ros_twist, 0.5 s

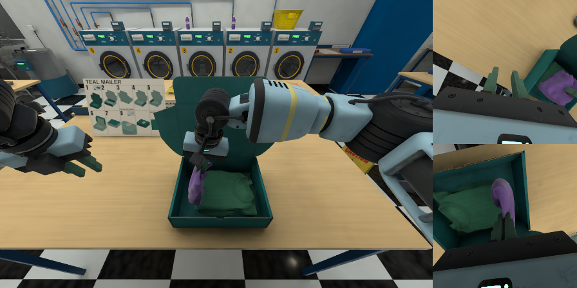R 467 47 161, 0 21 -98, 0 98 21, 3. L 413 315 230, 25 0 -97, 33 -94 8, 28. Base. Head 0 42. Camera 191 0 514, 74 0 -67, 0 -100 0

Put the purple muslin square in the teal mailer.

right_twist: {linear: {x: -0.001, y: -0.077, z: -0.064}, angular: {x: 0.06, y: 0.00, z: -0.01}}
right_gripper: {position: 0.004}
left_twist: {linear: {x: 0.000, y: 0.000, z: 0.000}, angular: {x: 0.00, y: 0.00, z: 0.00}}
left_gripper: {position: 0.028}
cmd_vel: {linear: {x: 0.000, y: 0.000}, angular: {z: 0.000}}
head: {pan: 0.00, tilt: 0.00}
